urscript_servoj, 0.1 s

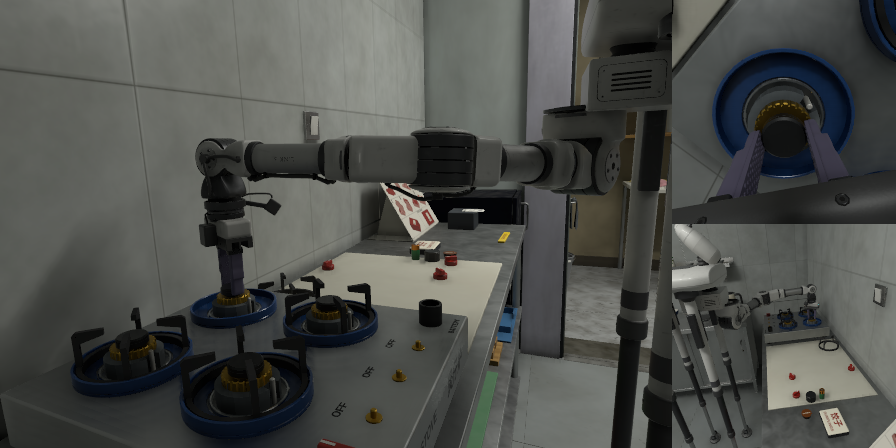R joints -63 95 90 61 86 92 122, 794 351 142, 1 0 -100, -87 50 0, 40. Torso joints 685. Base. Camera 293 923 372, 44 -88 -18, -90 -44 -5
servoj([-1.0990, 1.6577, 1.5677, 1.0642, 1.5001, 1.6085, 2.1281])
rq_move(161)
set_torso([0.685])
set_base([0.000, 0.000, 0.0000])

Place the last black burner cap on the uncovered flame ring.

servoj([-1.1002, 1.6528, 1.5704, 1.0668, 1.5032, 1.6025, 2.1274])
rq_move(183)
